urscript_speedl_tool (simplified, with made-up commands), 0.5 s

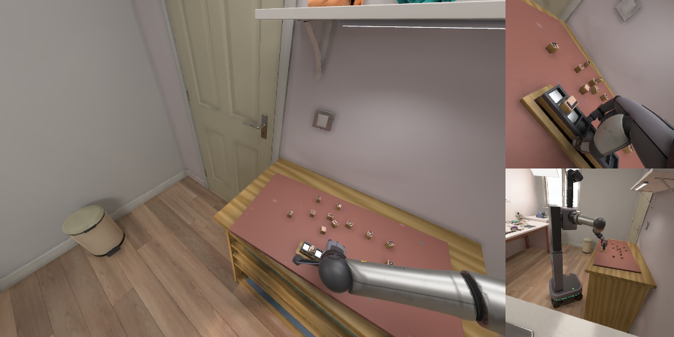R 238 588 250, 9 99 8, 54 -12 83, 16, tips 12 19 104, 12 58 105, 6 37 53, -9 36 47. Base. Head 0 40. Camera 1488, 0 64 77, 100 0 0

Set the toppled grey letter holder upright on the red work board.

speedl(in_tool([0.002, -0.007, 0.001, 0.00, 0.00, 0.00]), a=5)
rq_move(254)
set_thumb([0.002, 0.003, -0.002])
set_index([0.000, -0.003, -0.001])
set_middle([0.000, 0.000, 0.000])
set_ring([0.000, 0.000, 0.000])
set_base([0.000, 0.000, 0.000])
set_head([0.00, 0.00])
